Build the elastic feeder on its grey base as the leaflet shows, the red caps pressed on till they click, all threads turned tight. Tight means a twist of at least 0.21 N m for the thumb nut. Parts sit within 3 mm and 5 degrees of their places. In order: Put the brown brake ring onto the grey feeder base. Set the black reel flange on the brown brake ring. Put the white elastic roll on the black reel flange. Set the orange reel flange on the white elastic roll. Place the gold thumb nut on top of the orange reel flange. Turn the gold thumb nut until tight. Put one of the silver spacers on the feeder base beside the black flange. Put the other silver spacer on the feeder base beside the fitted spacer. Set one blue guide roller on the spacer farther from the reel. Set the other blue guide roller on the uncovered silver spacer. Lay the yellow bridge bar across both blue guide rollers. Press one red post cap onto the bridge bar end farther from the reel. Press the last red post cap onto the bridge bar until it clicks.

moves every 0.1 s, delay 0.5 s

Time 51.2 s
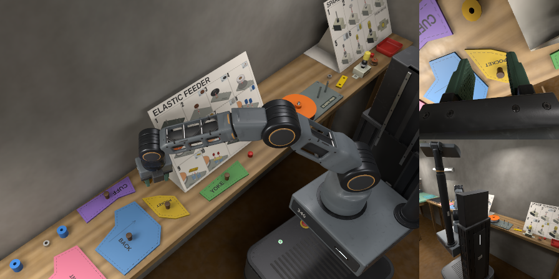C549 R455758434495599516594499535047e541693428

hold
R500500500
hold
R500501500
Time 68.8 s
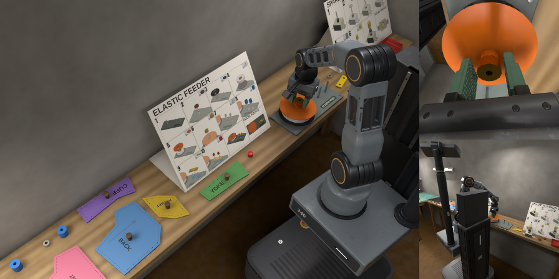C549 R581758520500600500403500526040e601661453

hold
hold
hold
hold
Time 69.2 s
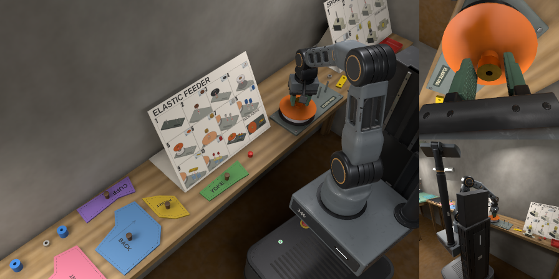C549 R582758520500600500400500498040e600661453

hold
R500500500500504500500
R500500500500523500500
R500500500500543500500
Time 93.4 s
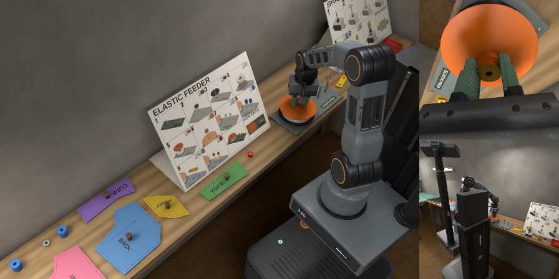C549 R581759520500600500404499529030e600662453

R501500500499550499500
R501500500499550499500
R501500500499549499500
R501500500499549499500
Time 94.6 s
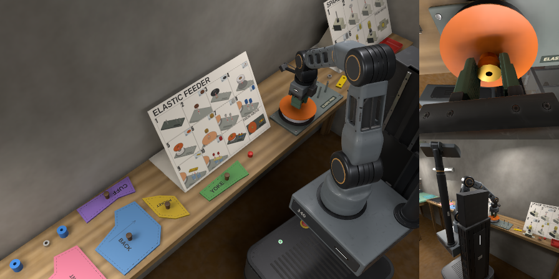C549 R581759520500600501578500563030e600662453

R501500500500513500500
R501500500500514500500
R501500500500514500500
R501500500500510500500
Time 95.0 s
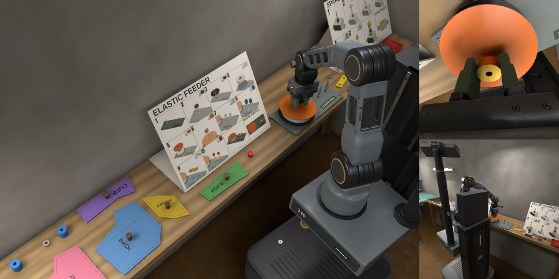C549 R581759520500600500594500534030e600662453

R501500500500507500500
R501500500500505500500
R501500500500505500500
R501500500500506500500
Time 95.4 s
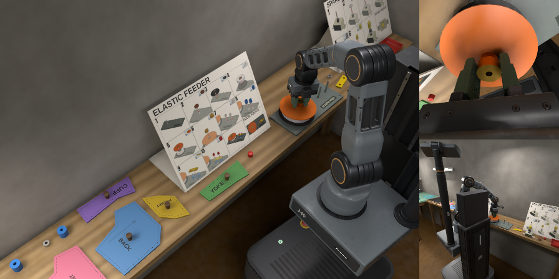C549 R581759520500600500599500512030e600662453

R500500500500500500500
R500500500500497500500
hold
hold
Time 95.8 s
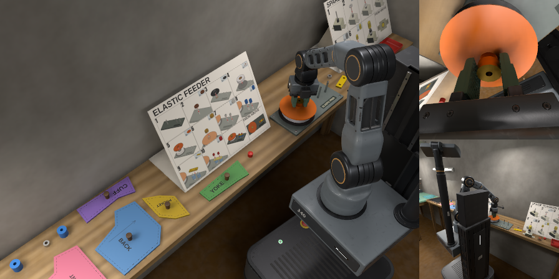C549 R581759520500600500600500504030e600662453

hold
R500500500500499500510
R500500500500499500508
hold
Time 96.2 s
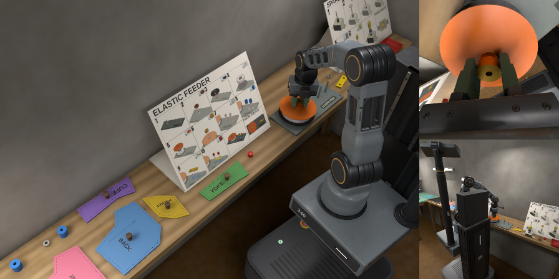C549 R581759520500600500600500503030e600662453

hold
hold
hold
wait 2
R500493500
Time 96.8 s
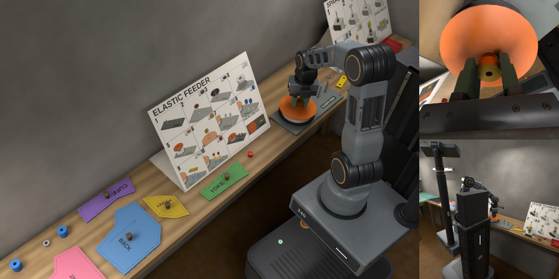C549 R581759520500600500600500504038e600662453

R501486501500500500496
R504480504501502500500
R507478510501503500500
R514485520501505500500
R520494529502507499500
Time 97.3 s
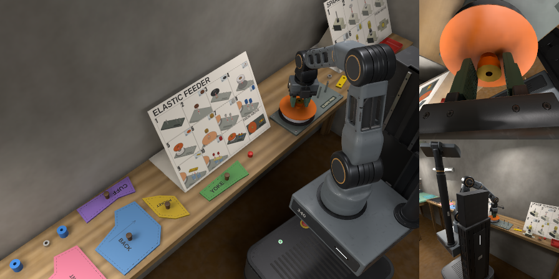C549 R581757521500600501600500504038e601661453

R525501536502509499500
R528503540503510499500
R530505542504510499500
R531506541504511498500
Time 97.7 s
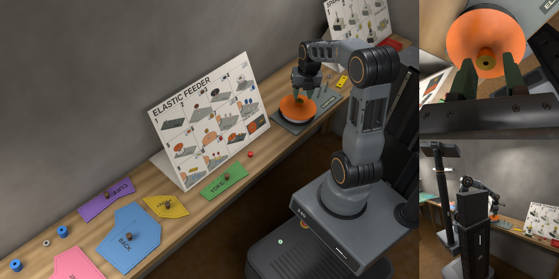C549 R586750527500600502600500498034e602661452

R530507541504512498500
R529508541504512499500
R530511541504512499500
R530514540504511499500
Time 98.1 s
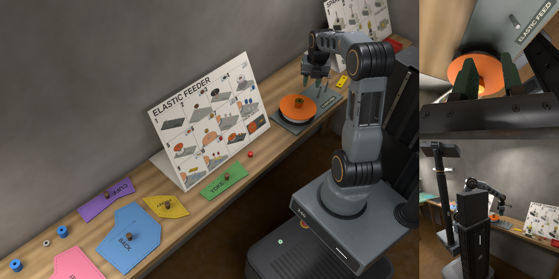C549 R598751545502600506599499483034e604665464

R529517539504511499500
R527519537504510499500
R523522531503508499500
R517524523502506499500
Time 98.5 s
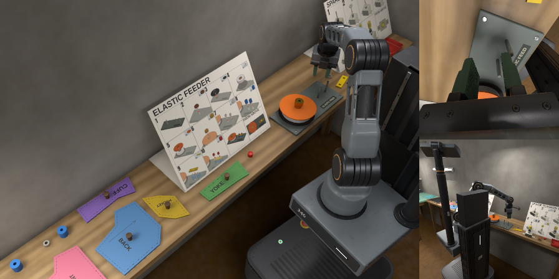C549 R610754561504599510594499467034e607673477

R510521514502504499500
R504516506502502499500
R501509502
R500503500
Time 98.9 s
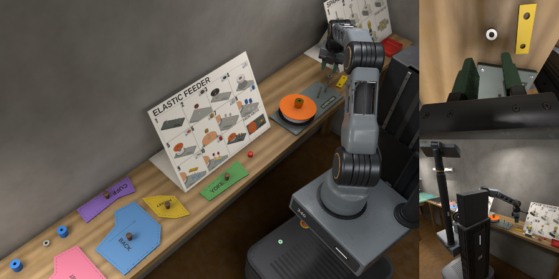C549 R621763576507599513589500454034e612686490

hold
hold
R500503500500501500500
R501507500
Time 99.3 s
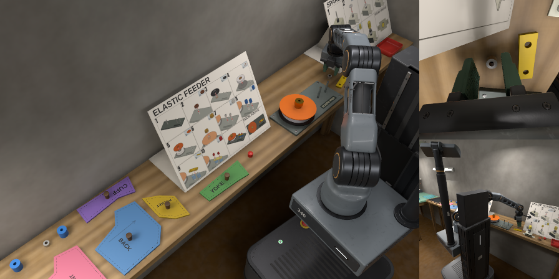C549 R624770580509599515587500450034e613691494

R501509499
R500509499
R500508500
R500506501
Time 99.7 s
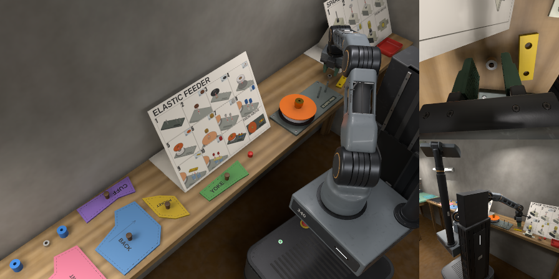C549 R624771580509598515586500450034e613691494

R500504500
hold
hold
R500500500500500500466
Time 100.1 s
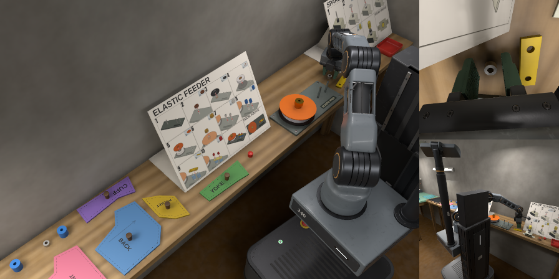C549 R625774580509598515586500450034e613692495

hold
hold
hold
hold
hold
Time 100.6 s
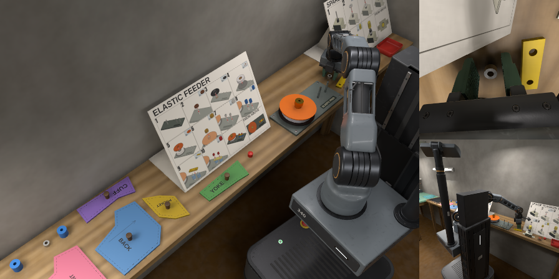C549 R625775580509598515586500450034e613693495

hold
hold
R500493500
R500485500
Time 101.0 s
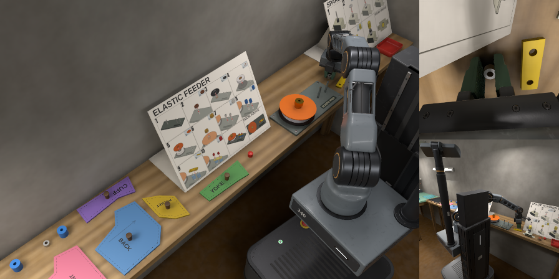C549 R625775580509598515586500450016e613693495

R498476497500496500500
R496472493500492500500
R492475487500488500500
R489482483500485500500
R488487482500484500500
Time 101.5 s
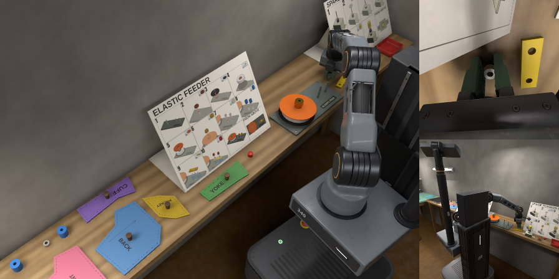C549 R625771580509598515587500450016e613692494

R489489483499483500500
R490491484499482500500
R490493484500482501500
R490493485500482501500
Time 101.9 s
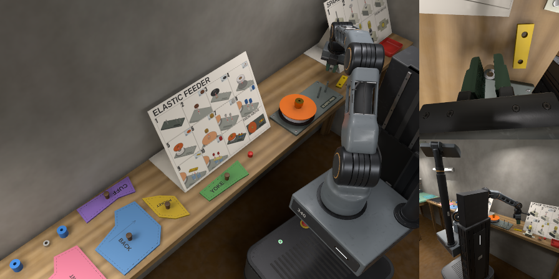C549 R621762575506598517594500465016e612683488

R491493485500482500500
R491494485500482500500
R490494485500482500500
R491494485499482500500
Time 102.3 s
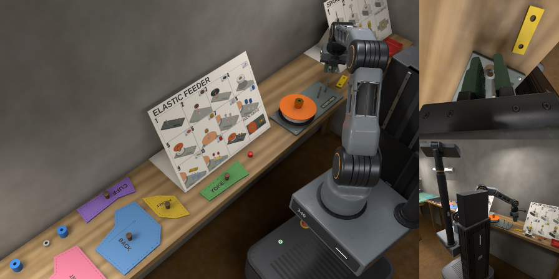C549 R616757567501598518600500495016e611676481

R491493485499482500500
R491494485500482500500
R491494485500482500500
R490494484500483500500
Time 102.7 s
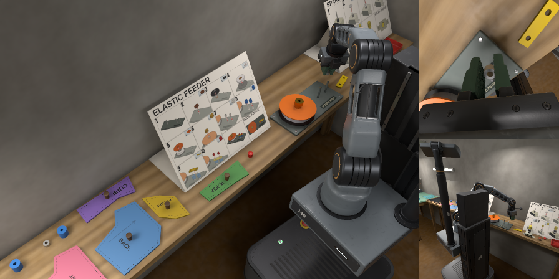C549 R612754560496598517597500523016e610672475

R490495483500483500500
R491498484500484500500
R492503486499486501500
R495509491499490500500
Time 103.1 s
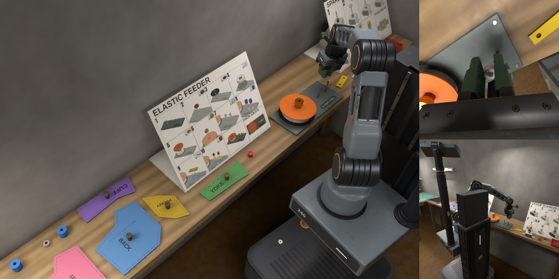C549 R608752553492598515587500549016e609668469

R497511496500494500500
R499508498
hold
hold
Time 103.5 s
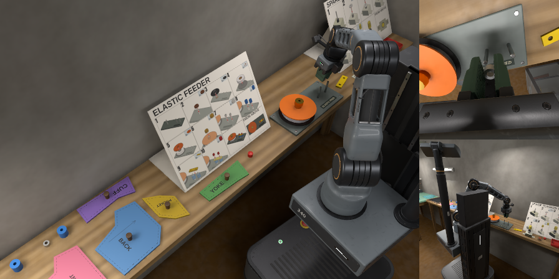C549 R605752547489598513575500566016e608666465

hold
R500504501
R500507501
R500507500
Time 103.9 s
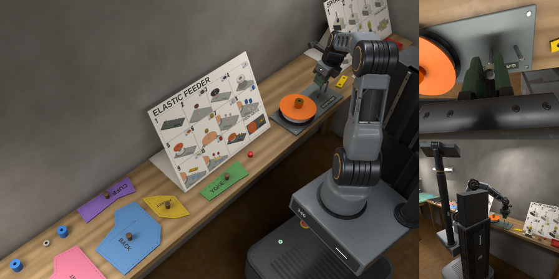C549 R604755546488598513571500570016e608666465

R500506499
R500506500
R500507500
R500508500
R500509500
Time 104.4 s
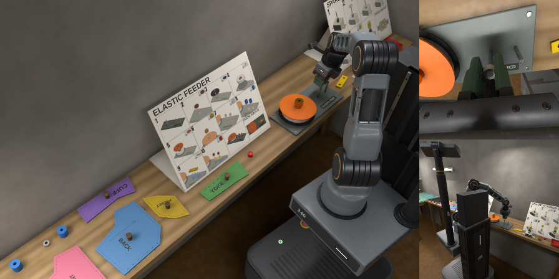C549 R604757546488598513572500570016e608667466

R500513500
R500518500
R500519500
R500517500
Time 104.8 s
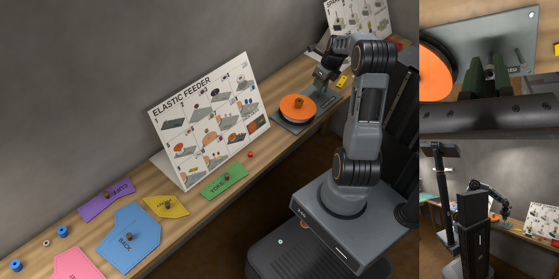C549 R604760546488598512572500570016e608667468

R500514500
R500510500
R500506500
R500503500
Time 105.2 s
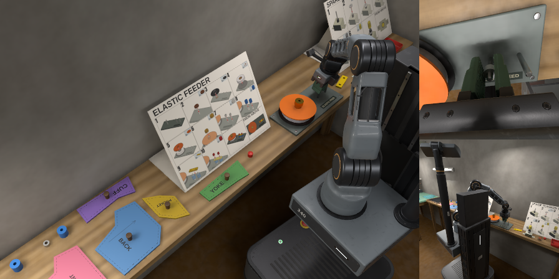C549 R604767546488598512572500570016e608669471

hold
hold
R500500500500500500510
R500500500500500500508
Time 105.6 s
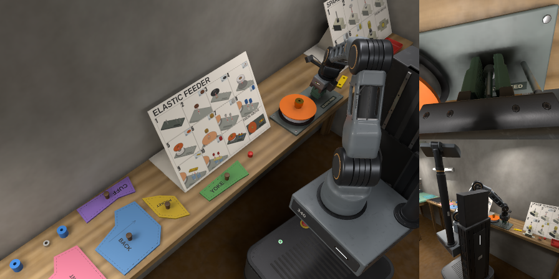C549 R604772546488598512572500570016e608671473

hold
hold
hold
hold
R500493500
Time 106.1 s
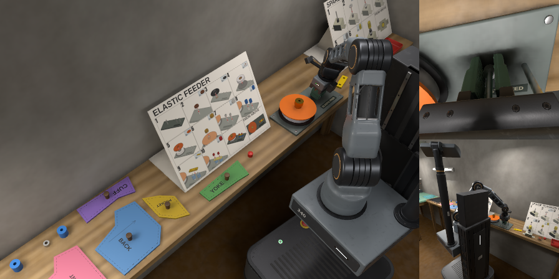C549 R604772546488598513572500570021e608671474

R499484500
R499472500
R498464498500500500510
R491462493
R481467486
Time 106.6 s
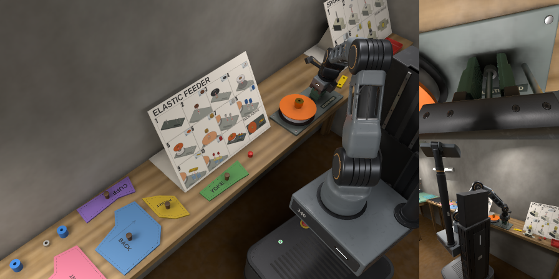C549 R604771546488598512572500570024e608671473

R470477478500499501500
R461486471
R457493468501500501500
R456497468
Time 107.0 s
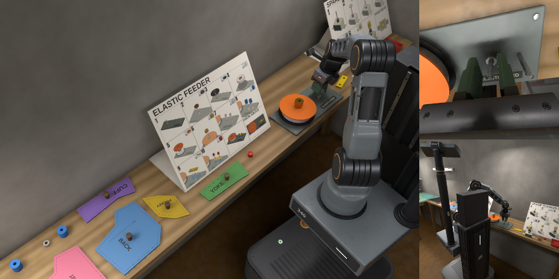C549 R603759545488598513572500570024e607666465

R457499468501500501500
R457500467
R457501467500499501500
R457502467500499502500
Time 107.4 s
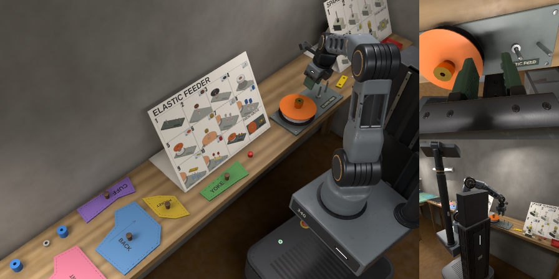C549 R587750533487598514571500570034e604661452

R457502466501500502500
R458502465
R459503464501500501500
R459504463501499502500
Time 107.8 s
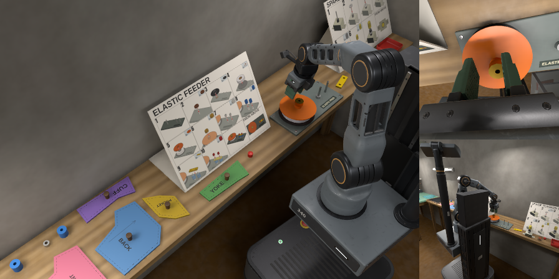C549 R568749518486598515571499571034e602659443

R460503462
R462504461
R464504459500500501500
R466504458501500502500
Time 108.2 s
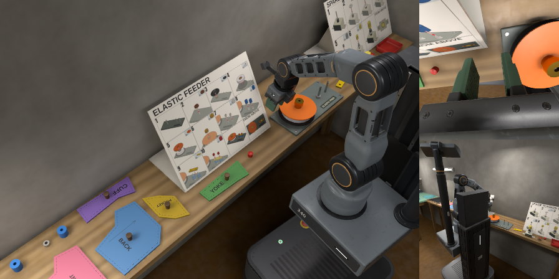C549 R550750503485597517571499570034e601658437

R468503457
R469503455500499501500
R470503453501499501500
R472504452
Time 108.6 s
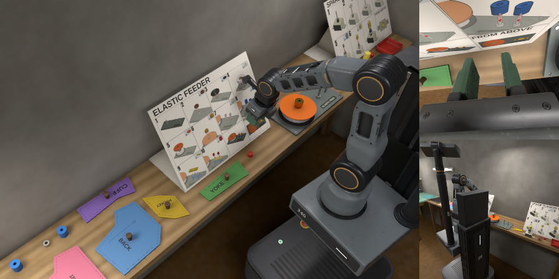C549 R533752485483597518571499571034e600658435

R474504452500500502500
R475504453
R478507457500499501500
R481511463
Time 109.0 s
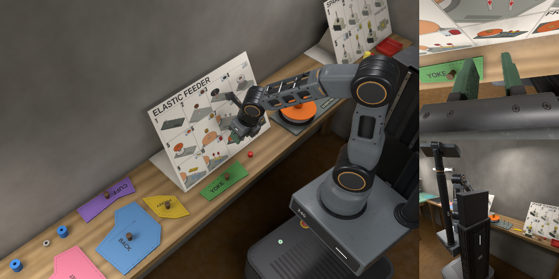C549 R521753468482596519570499571034e596659434

R487513475500500501500
R493513487
R498509496
R500504499
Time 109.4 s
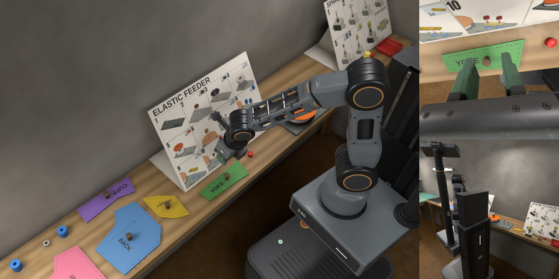C549 R510755445480596520570499571034e589660431

hold
hold
hold
B506500500
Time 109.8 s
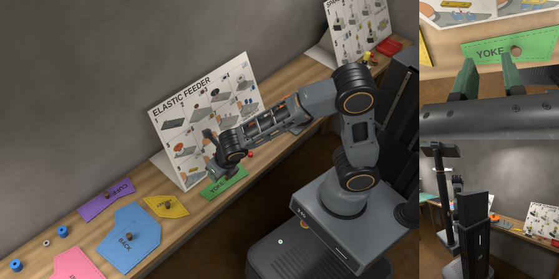C549 R506760438479596521570500571034e584661429

B516500499
B527500498
B537500498
B546500498
B554500497
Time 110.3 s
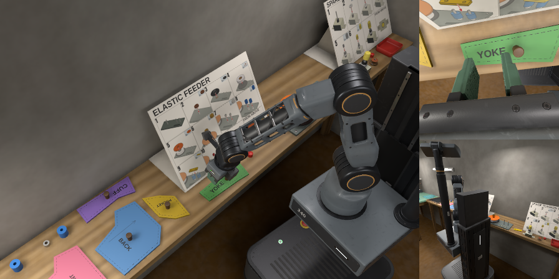C549 R506760438479596520570500571034e583661429

B559500496
B563500496
B565500495
B565500495
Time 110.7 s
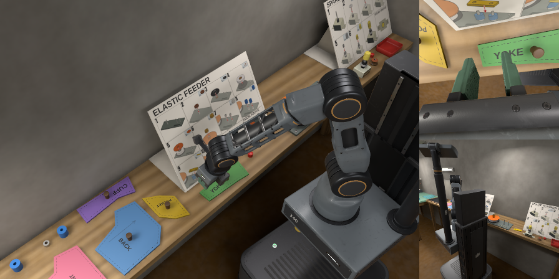C549 R495760431479596520570500571034e571661420

B563500495
B559500496
B552500496
B544500497
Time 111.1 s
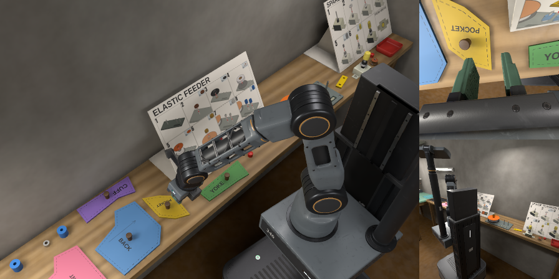C549 R471760414479596521571500570034e548661405

B535500498
B525500498
B514500499
hold
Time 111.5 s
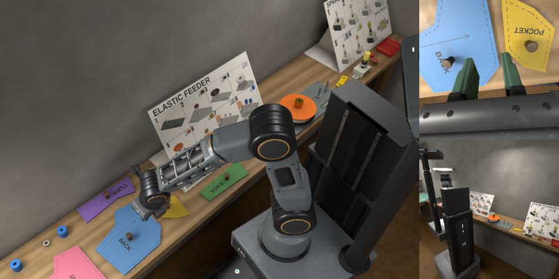C549 R451760402480596521572500569034e527661390

hold
hold
hold
R492501499
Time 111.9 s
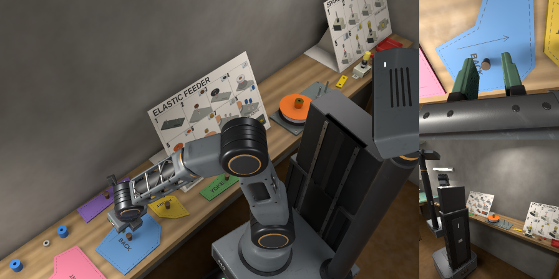C549 R440760395480596521573500569034e517661384

R483501498
R470502497501500500500
R460502496501500501500
R451503494
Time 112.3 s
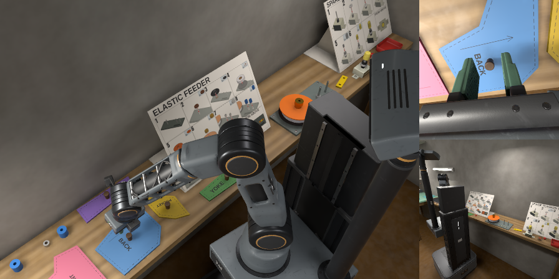C549 R440760395480596521573500569034e517661384

R447504494501500501500
R445504494
R444503494501499502500
R444503494501499502500
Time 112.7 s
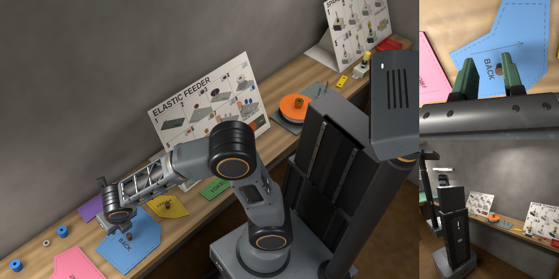C549 R427760394480595522573500569034e507665383

R446504494501500502500
R452507495501500502500
R462509496
R476512497
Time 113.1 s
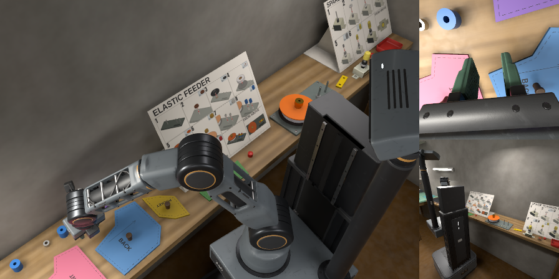C549 R403762391479595523572500569034e489676382

R489514499
R497510500
hold
hold
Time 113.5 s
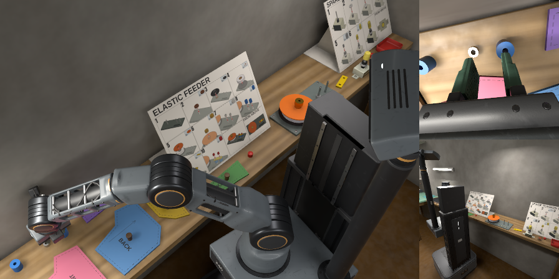C549 R384764389477594524572500569034e475693380

R500499500501500500500
hold
hold
R500504500
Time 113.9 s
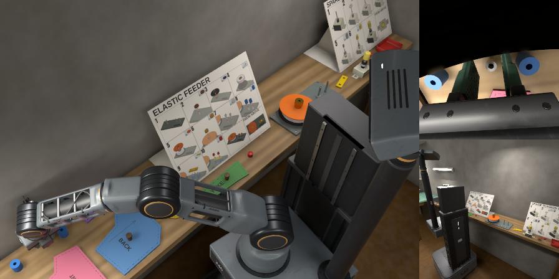C549 R380769388477594524572500569034e472697380

R500507500
R500509500
R500509500
R500508500
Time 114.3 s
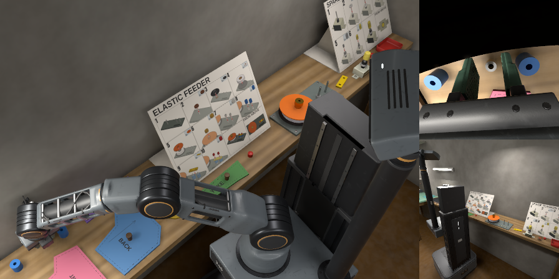C549 R380769388477594525572500569034e472697380

R500507500
R501505500
hold
R500500500
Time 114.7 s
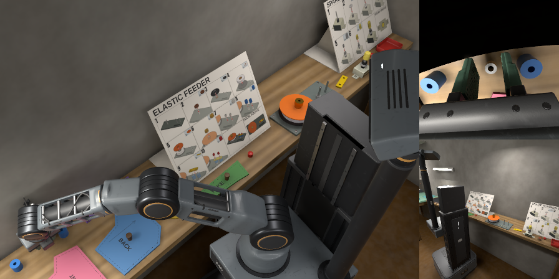C549 R380772388477594525572500569034e471698380

hold
R500500500500500500466
hold
hold
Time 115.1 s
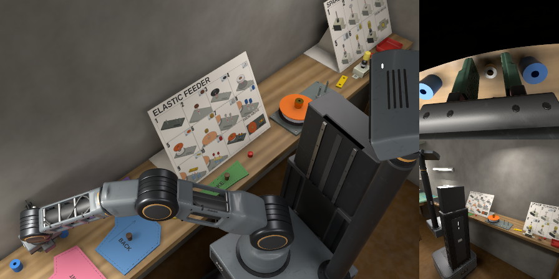C549 R380774388477594525572500569034e471699380

hold
hold
hold
hold
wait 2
